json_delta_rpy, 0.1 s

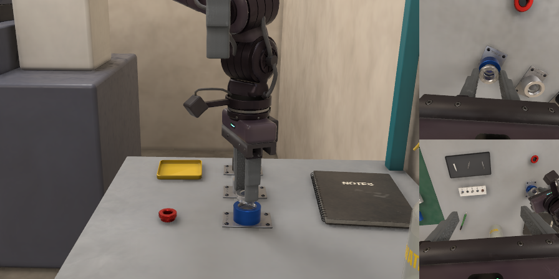R 556 -59 1165, 0 0 -100, 0 100 0, 110. L 597 137 910, 0 0 -100, -34 94 0, 35. Camera 564 -561 1217, -4 95 -31, 100 4 0

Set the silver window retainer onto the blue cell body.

{"left": {"position": {"x": 0.5, "y": 0.0, "z": -0.6}, "grip": 0.26}}
